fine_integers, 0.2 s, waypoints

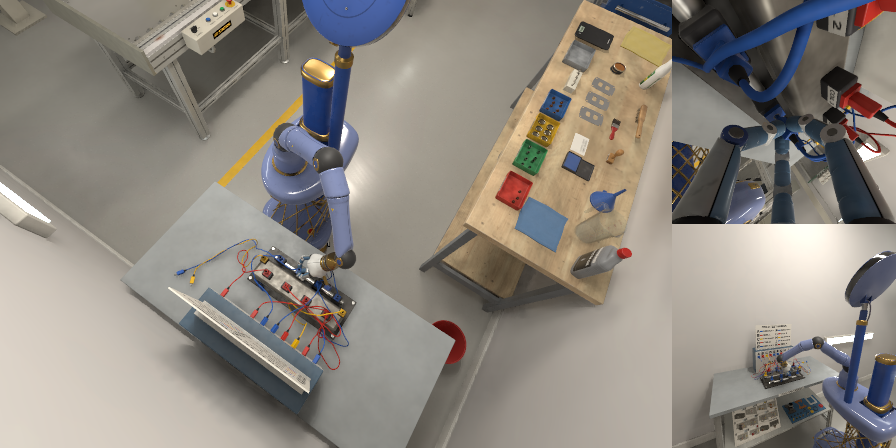R 439 331 90, 32 -53 -79, 41 -67 62, 5, tips 0 -7 144, 12 5 146, -12 4 146. Base. Camera 665 532 1315, -35 -15 -92, -54 84 7
43865,33092,8980,23987,6799,2309,533,0,-691,14379,1152,477,14612,-1194,404,14585,0,0,0

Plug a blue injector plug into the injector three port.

43882,33081,7874,23988,6803,2300,1119,0,605,13681,-1651,-719,12613,1599,-787,12600,13,29,-1
